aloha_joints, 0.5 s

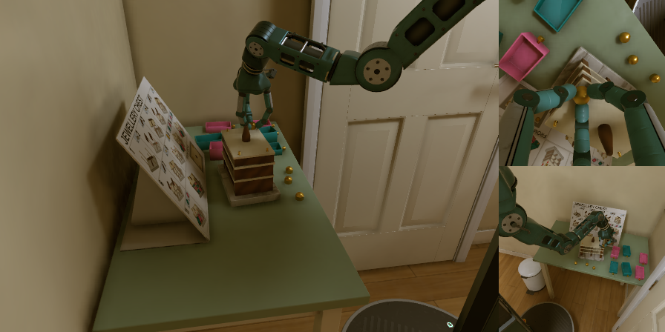R joints 1 31 75 -28 -78 -135, 593 -54 953, 0 1 -100, -68 73 1, 16, tips 0 -17 152, 14 8 152, -14 8 152. Torso joints 787. Base. Camera 255 797 1331, 33 -81 -49, -93 -37 -1
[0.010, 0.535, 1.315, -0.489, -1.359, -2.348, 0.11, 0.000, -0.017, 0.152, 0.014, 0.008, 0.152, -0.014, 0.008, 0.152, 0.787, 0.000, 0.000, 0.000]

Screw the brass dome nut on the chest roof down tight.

[-0.021, 0.813, 0.789, -0.668, -1.816, -1.318, 0.01, 0.000, -0.005, 0.146, -0.001, -0.001, 0.143, 0.001, 0.000, 0.143, 0.787, 0.000, 0.000, 0.000]
